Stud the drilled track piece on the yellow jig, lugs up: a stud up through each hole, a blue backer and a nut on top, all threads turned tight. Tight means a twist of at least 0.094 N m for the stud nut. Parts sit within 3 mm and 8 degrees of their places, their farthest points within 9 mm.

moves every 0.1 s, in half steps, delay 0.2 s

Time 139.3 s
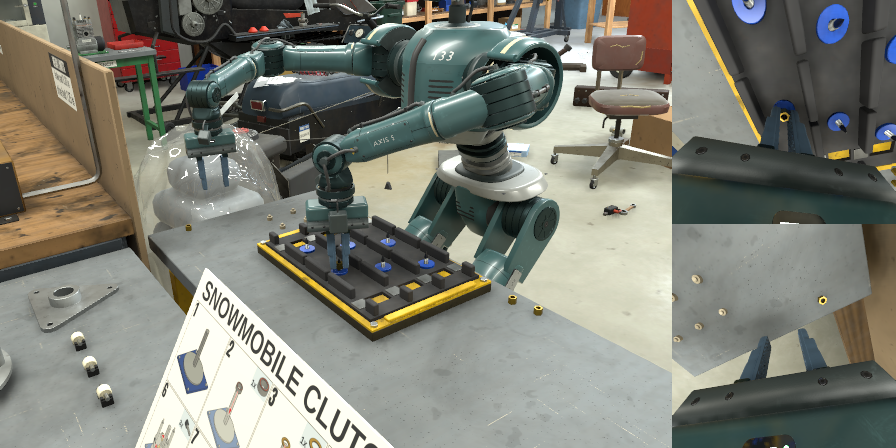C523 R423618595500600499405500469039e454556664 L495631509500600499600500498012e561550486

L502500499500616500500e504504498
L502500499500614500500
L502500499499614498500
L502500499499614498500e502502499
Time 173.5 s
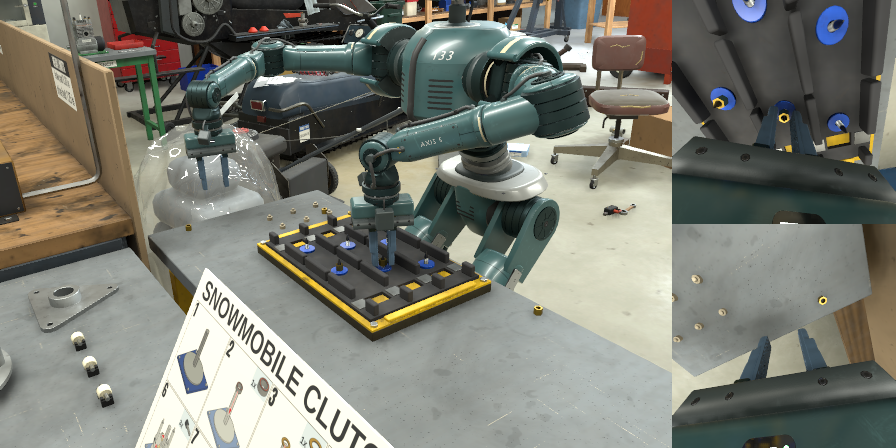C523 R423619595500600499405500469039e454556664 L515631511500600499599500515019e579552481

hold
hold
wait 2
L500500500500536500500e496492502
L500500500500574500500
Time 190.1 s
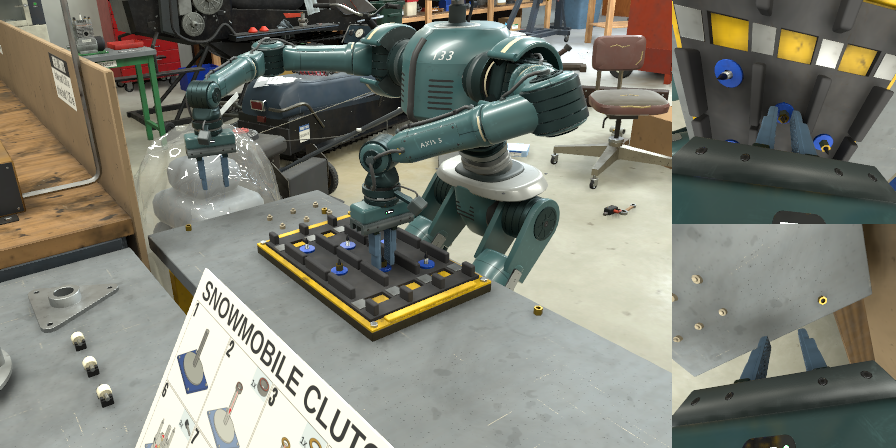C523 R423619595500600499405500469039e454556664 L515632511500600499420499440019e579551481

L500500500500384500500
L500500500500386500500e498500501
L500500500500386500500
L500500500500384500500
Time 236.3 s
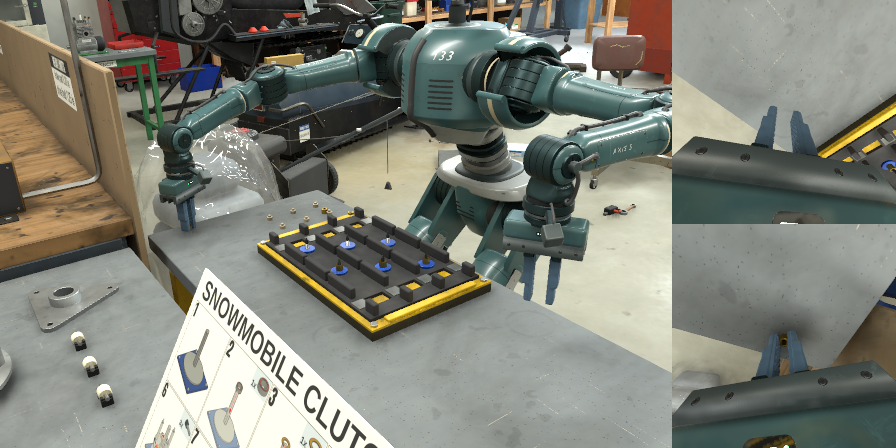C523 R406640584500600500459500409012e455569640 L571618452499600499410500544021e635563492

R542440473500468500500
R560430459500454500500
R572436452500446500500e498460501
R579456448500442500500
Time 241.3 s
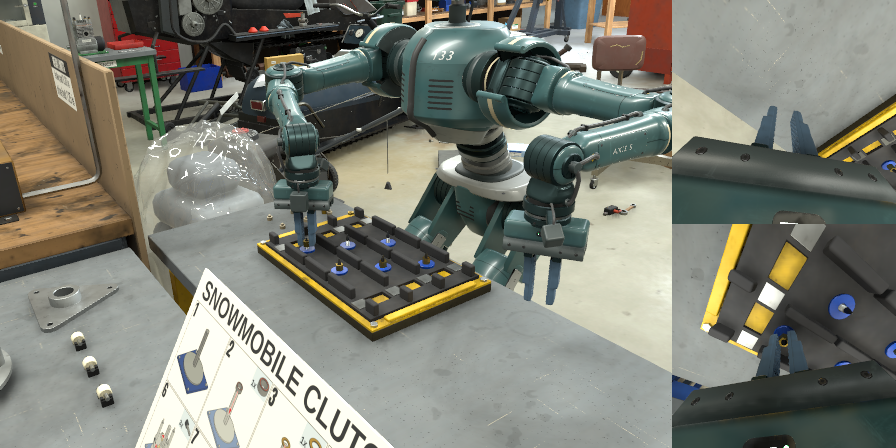C523 R479630535500600499596500473012e467564609 L571618452499600499410500544021e635563492

R502502499499614498500
R502502499500616500500
R502502499500616500500e502498495
R500502500499616498500
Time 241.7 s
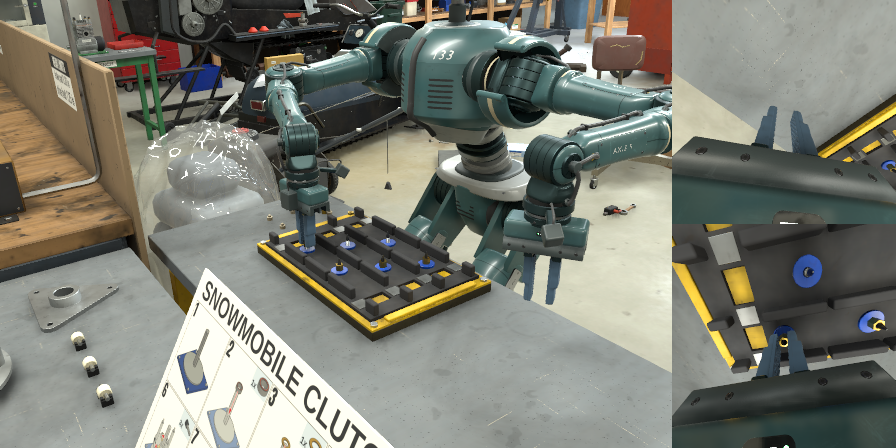C523 R479630535500600499549499413012e467564609 L571618452499600499410500544021e635563492

R500502500499614498500
R500502500500614500500e502500499
R500502500500616500500 Le497496499
R500502500499616498500e500498500
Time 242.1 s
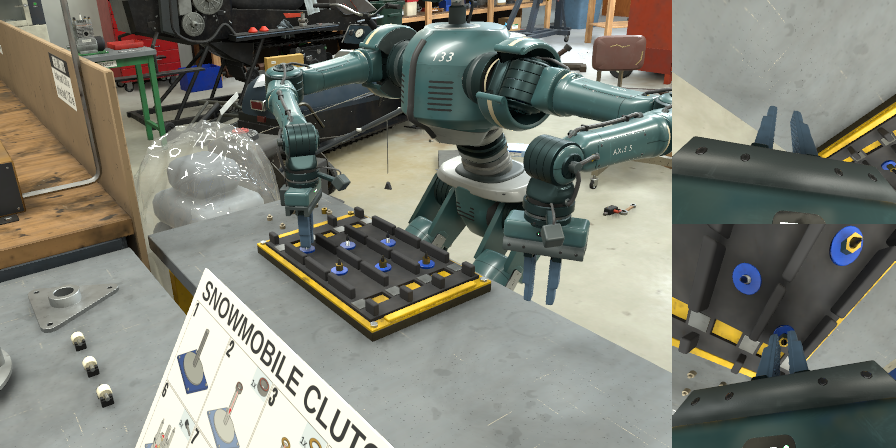C523 R479630535500600499469499405012e467564609 L571618452499600499410500544021e635563492

R500502500499616498500 Le497506499
R500502500500614500500
R500502500500614500500e501498497
R500502500499614498500
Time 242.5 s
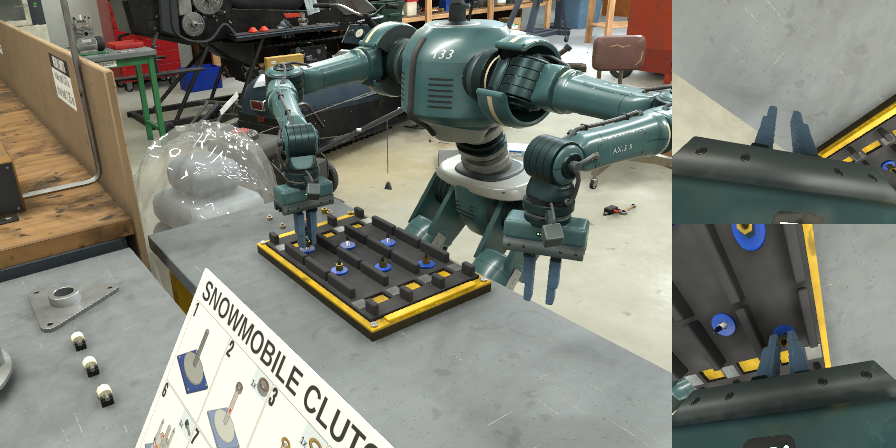C523 R479630535500600499408499460012e467564609 L571618452499600499410500544021e634562492

R500502500499614498500
R500502500500614500500e501498497
R500502500500616500500
R500502500500616500500
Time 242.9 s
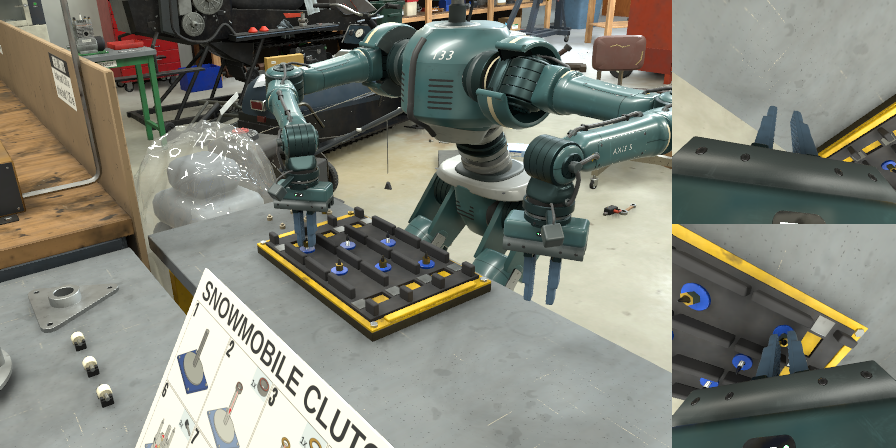C523 R478631535500600499409500540012e467564609 L571618452499600499410500544021e635563492

R500502500499616498500e499498503
R500502500500614500500
R500502500500614500500
R500502500500614500500e499500503
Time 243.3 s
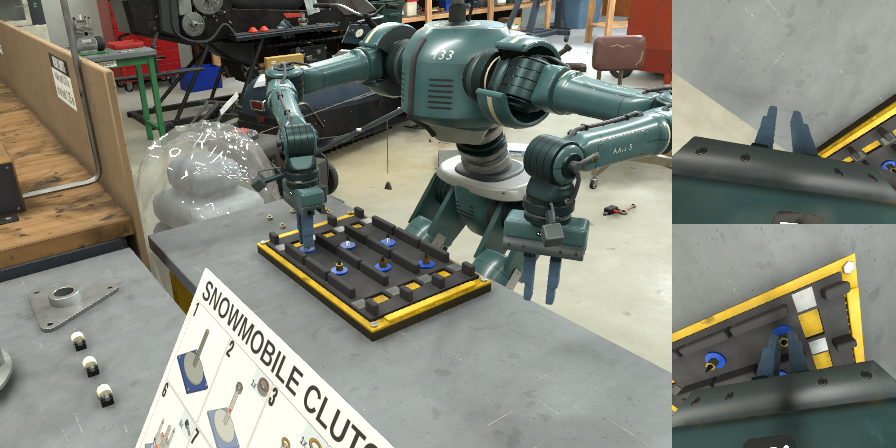C523 R478631535500600499469501595012e467564609 L571618452499600499410500544021e635563492

R500502500500616500500 L499500498
R500502500500614500500
R500502500500604500500e499498503
R500502500500588500510
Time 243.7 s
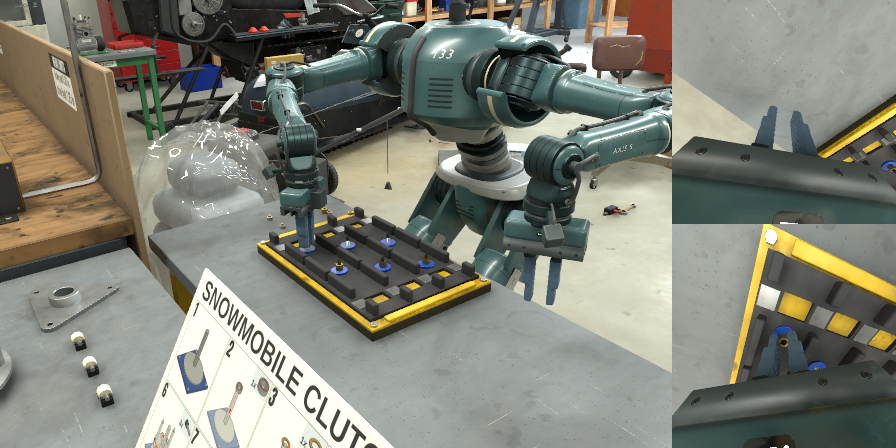C523 R478631535500600500549500587012e467563609 L571618451499600499410500544021e635562492

R500502500500552500507
R500500500498512501500
R500498500498468501500
R500498500500432500500
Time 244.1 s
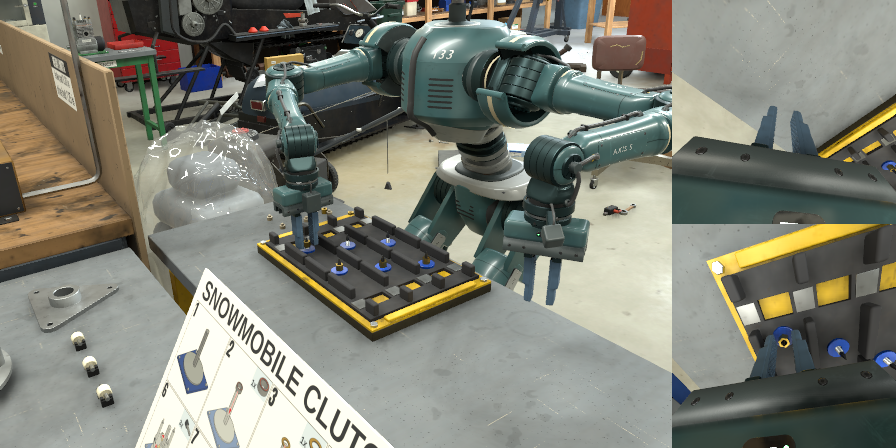C523 R478631535500600500586500552019e467564609 L571618451499600499410500544021e634562492

R500500500500406500500e500496500
R500500500500392500500
R500500500501386502500
R500500500501386502500
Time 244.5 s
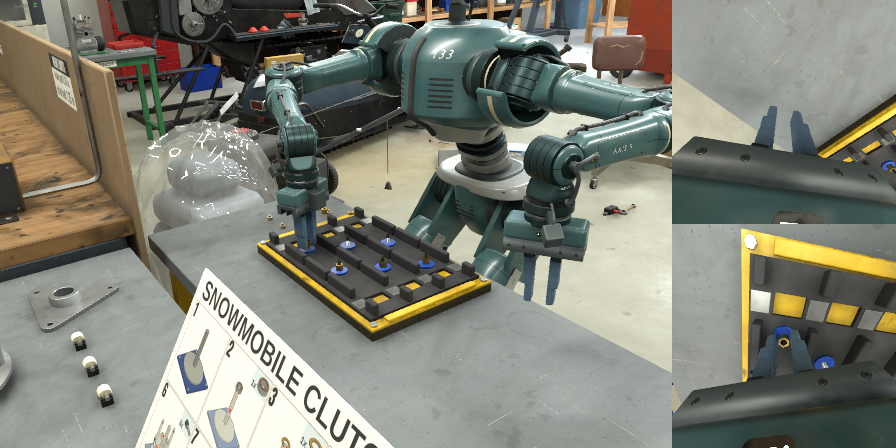C523 R478631535500600499557500582019e467564609 L571618451499600499410500544021e634562492

R500500500500384500500e499498503
R500500500500384500500
R500500500500386500500
R500500500500386500500e500498500
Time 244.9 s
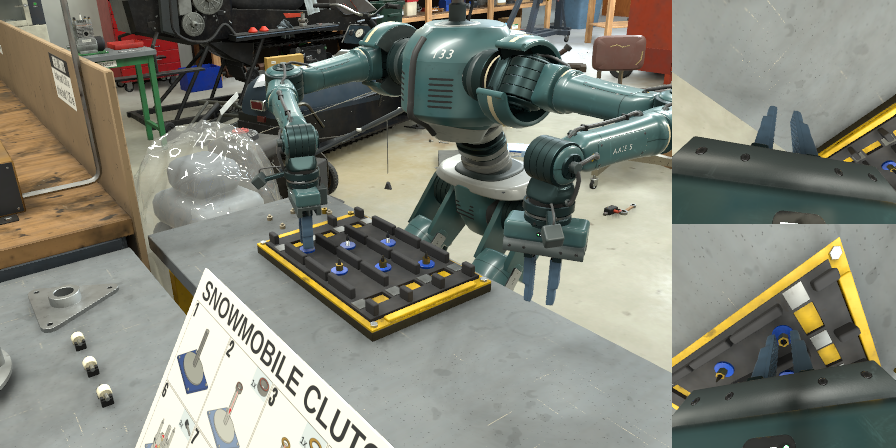C523 R478631535500600499467501594019e467564609 L571618451499600499410500544021e634562492

R500500500500386500500
R500500500501386502500
R500500500501384502500
R500500500500384500500e499498503
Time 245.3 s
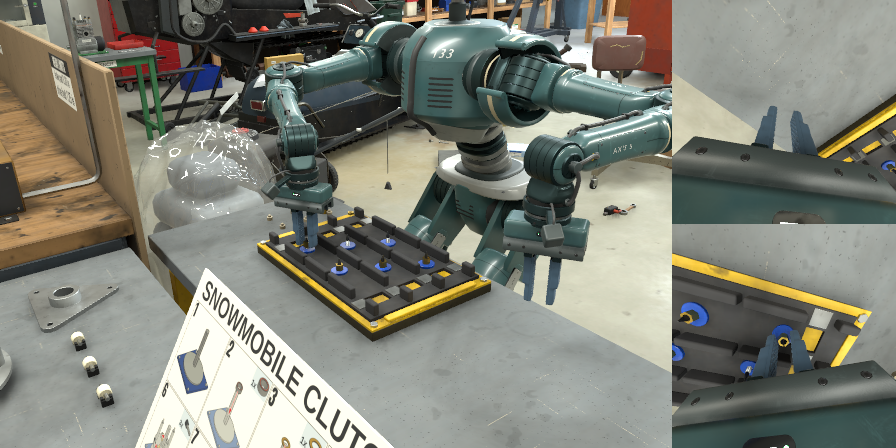C523 R478631535500600499413501549019e467564609 L571618451499600499410500544021e634562492

R500500500500386500500
R500500500500386500500
R500500500500384500500
R499500498500386500500e501498497
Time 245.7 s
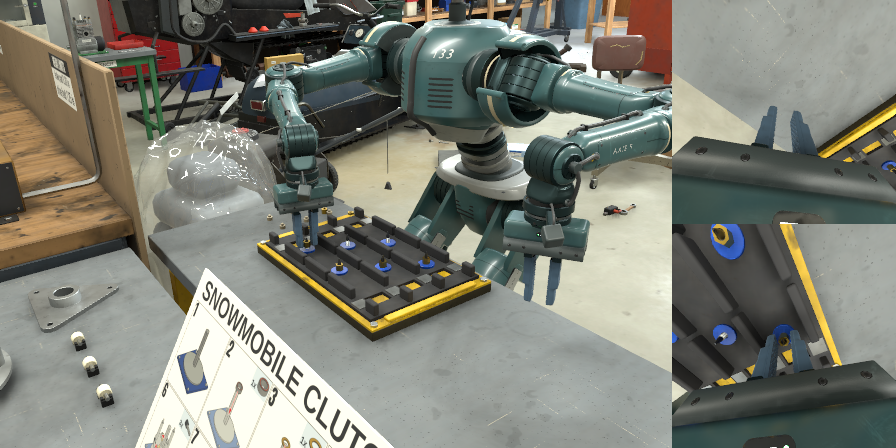C523 R478631535500600499405500468019e467564609 L571618451499600499410500544021e634562492

R499498498501386502500
R500498500501384502500
R501498502500384500500e499496503
R500502500500386500500
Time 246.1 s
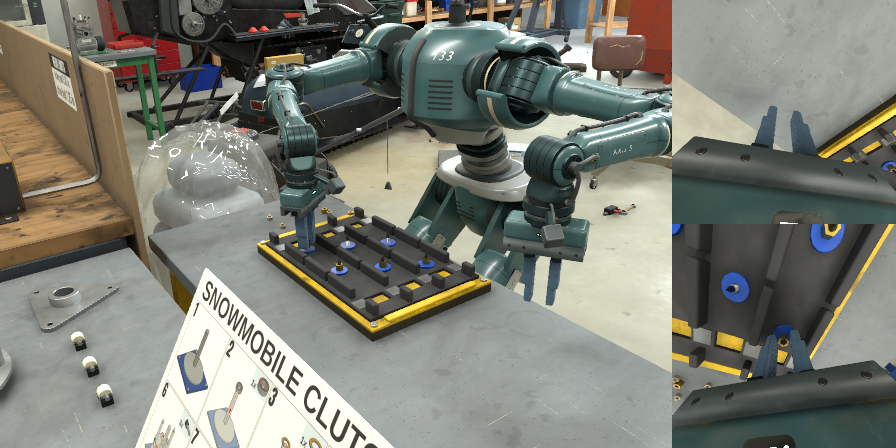C523 R478631535500600500470500405019e467564609 L571618451499600499410500544021e634563492

R500502500500386500500
R502502499500386500500
R500498500500396500500e499496498
R500498500500414500487
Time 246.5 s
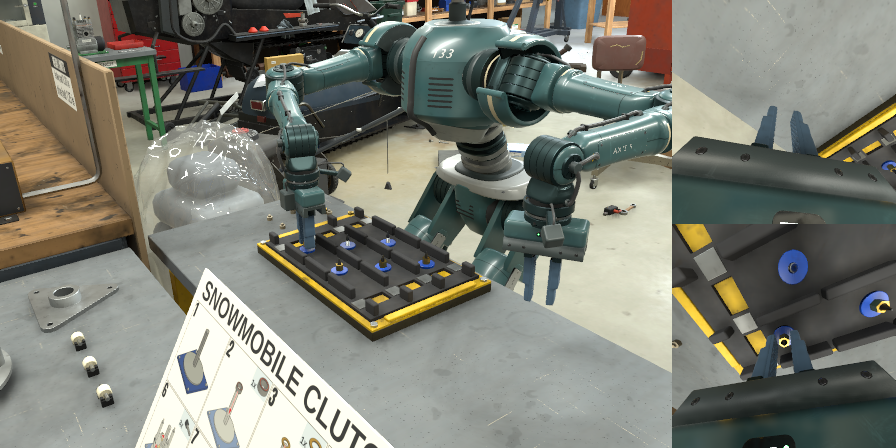C523 R479631535500600500550500414019e467564609 L571618451499600499410500544021e634562492

R500498500500446500500
R500498500500478500500
hold
hold
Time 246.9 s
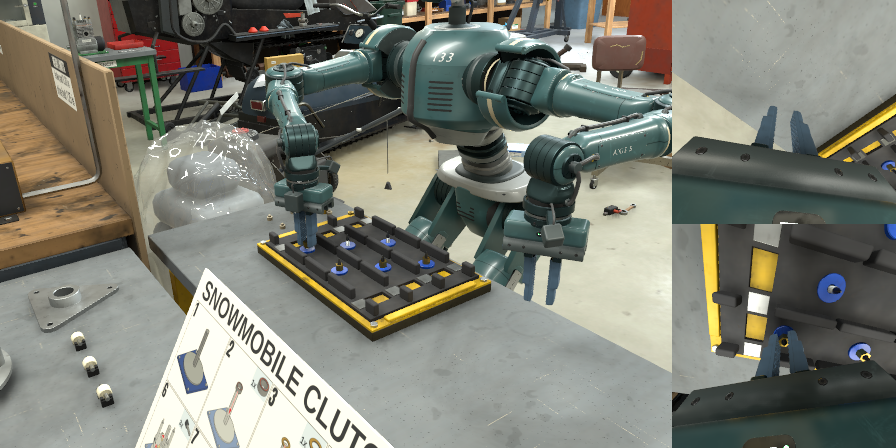C523 R479631535500600500587500450013e467564609 L571618451499600499410500544021e635564492

hold
hold
R500500500500536500500
R500500500500574500500
R500500500500598500500e501496497
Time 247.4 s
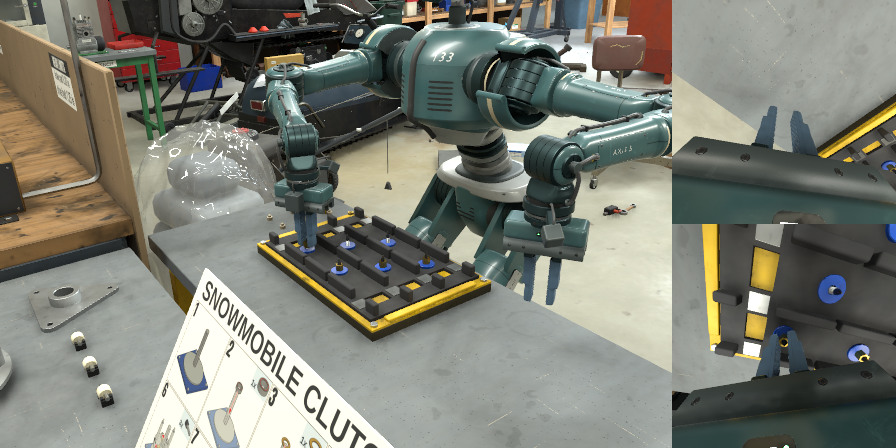C523 R479631535500600500586500449012e467564609 L571618451499600499410500544021e634564492

R500500500500608500500
R500500500500614500500
R498500501500614500500e500498500
R498500501500614500500
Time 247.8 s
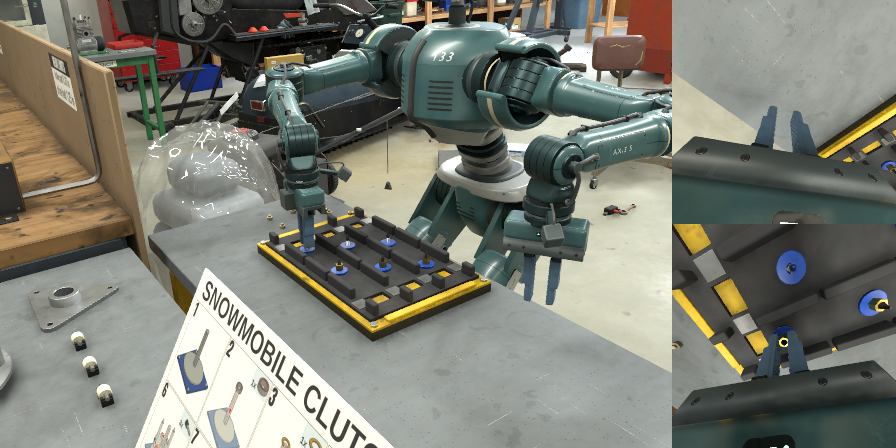C523 R479631535500600500530500405012e467564609 L571618451499600499410500544021e634564492

R498500501500614500500
R498500501500616500500e499498503
R498500501500616500500
R498500501500616500500
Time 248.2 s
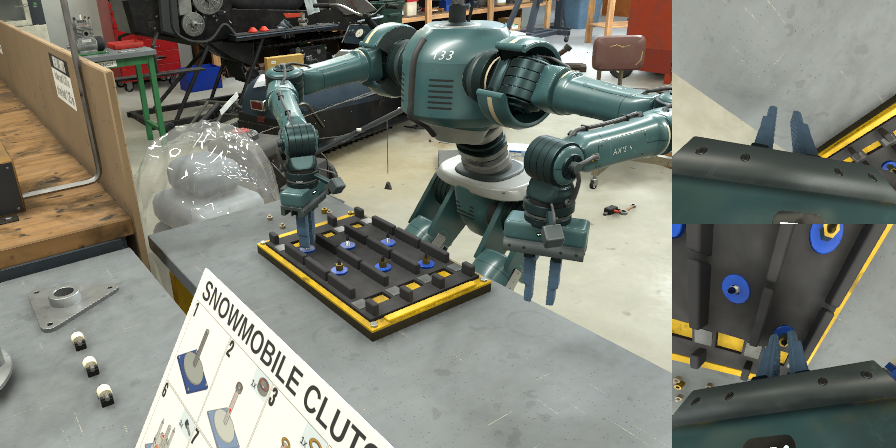C523 R479631535500600499459499409012e467564609 L571618451499600499410500544021e634563492

R499500503500614500500e499498498
R499500503500614500500
R501500502502614499500
R501500502502616499500e502496499
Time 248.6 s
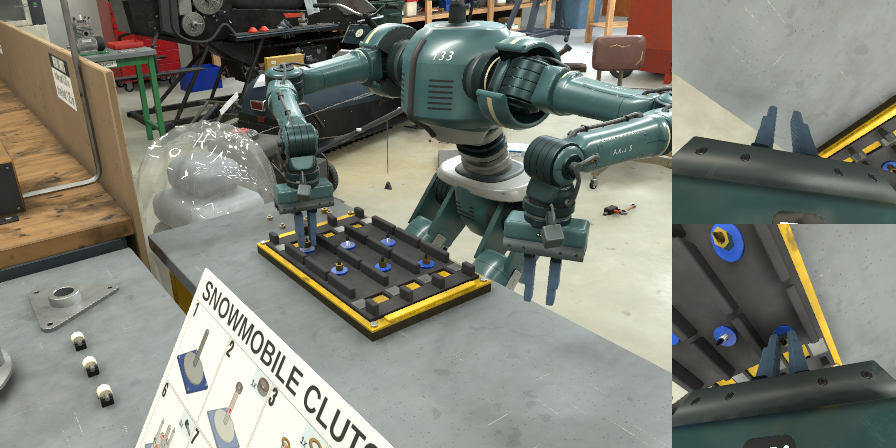C523 R479631535500600499402500479012e467564609 L571619451499600499410500544021e634563492

R501500502500616500500
R501500502500614500500
R501500502499614498500e499498498
R501500502499616498500
